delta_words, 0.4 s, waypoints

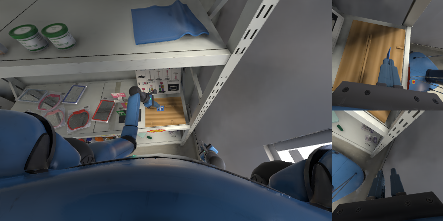R 251 761 141, 9 85 51, 69 -43 59, 18. L -66 736 444, 57 82 4, 7 0 -100, 1. Base. Camera 1709, 0 88 48, 100 0 0

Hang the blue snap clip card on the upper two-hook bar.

R right 0 L right 0 close 1 B483513504
